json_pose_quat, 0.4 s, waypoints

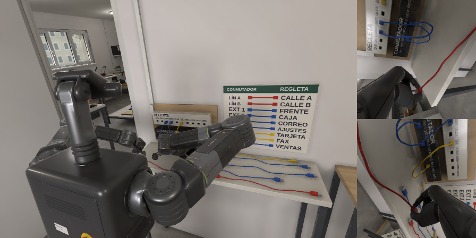R 450 -142 917, 10 -55 -83, 98 17 0, 1, tips 15 35 124, 17 59 126, 7 44 69, -10 40 61, -21 39 55. L 457 217 918, 11 55 -83, -98 19 -1, 2, tips 15 -34 124, 16 -59 126, 6 -44 69, -10 -40 61, -21 -40 55. Base. Camera -257 -414 1456, 84 40 -36, 39 -92 -10
{"right": {"position": [0.450, -0.142, 0.917], "rotation": [0.225, 0.615, 0.732, -0.186], "gripper": 0.001, "thumb": [0.015, 0.035, 0.124], "index": [0.017, 0.059, 0.126], "middle": [0.007, 0.044, 0.069], "ring": [-0.010, 0.040, 0.061], "little": [-0.021, 0.039, 0.055]}, "left": {"position": [0.457, 0.217, 0.918], "rotation": [0.227, -0.609, 0.738, 0.183], "gripper": 0.002, "thumb": [0.015, -0.034, 0.124], "index": [0.016, -0.059, 0.126], "middle": [0.006, -0.044, 0.069], "ring": [-0.010, -0.040, 0.061], "little": [-0.021, -0.040, 0.055]}, "base": [0.000, 0.000, 0.000]}

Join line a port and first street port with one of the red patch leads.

{"right": {"position": [0.452, -0.120, 0.957], "rotation": [0.292, 0.373, 0.872, -0.122], "gripper": 0.000, "thumb": [0.018, 0.051, 0.118], "index": [0.019, 0.043, 0.119], "middle": [0.007, 0.044, 0.064], "ring": [-0.010, 0.041, 0.057], "little": [-0.021, 0.041, 0.053]}, "left": {"position": [0.466, 0.210, 0.958], "rotation": [0.293, -0.371, 0.873, 0.122], "gripper": 0.000, "thumb": [0.017, -0.049, 0.119], "index": [0.018, -0.044, 0.120], "middle": [0.006, -0.044, 0.064], "ring": [-0.010, -0.041, 0.058], "little": [-0.021, -0.040, 0.052]}}
